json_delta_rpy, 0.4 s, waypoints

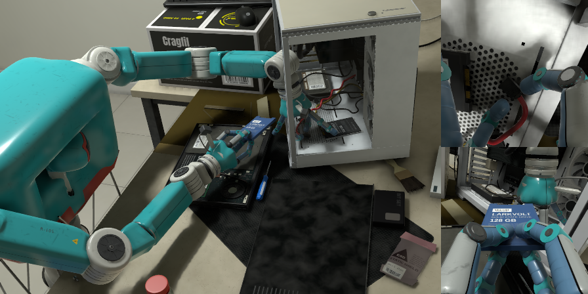R 435 316 102, 39 92 6, 81 -31 -49, 7, tips 0 -10 122, 10 0 122, 0 10 122, -10 0 122. L 556 432 39, 24 -4 -97, -16 -99 0, 20, tips 0 17 111, 93 0 112, 0 -16 111, -91 0 113. Camera 906 -751 936, -37 72 -59, 92 36 -14

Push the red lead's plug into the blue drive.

{"right": {"position": {"x": -0.1, "y": 0.0, "z": 0.2}, "grip": 0.00, "thumb": {"thumb_x": 0.0, "thumb_y": 17.1, "thumb_z": -11.1}, "index": {"index_x": -31.0, "index_y": 2.0, "index_z": -27.0}, "middle": {"middle_x": 0.0, "middle_y": -31.0, "middle_z": -26.0}, "ring": {"ring_x": 29.0, "ring_y": 2.0, "ring_z": -23.0}}, "left": {"position": {"x": 1.9, "y": -0.4, "z": -8.7}, "thumb": {"thumb_x": 0.0, "thumb_y": -0.1, "thumb_z": 0.0}, "index": {"index_x": 3.3, "index_y": 0.0, "index_z": -3.2}, "middle": {"middle_x": 0.0, "middle_y": 0.1, "middle_z": 0.1}, "ring": {"ring_x": -4.0, "ring_y": 0.0, "ring_z": -3.8}}}
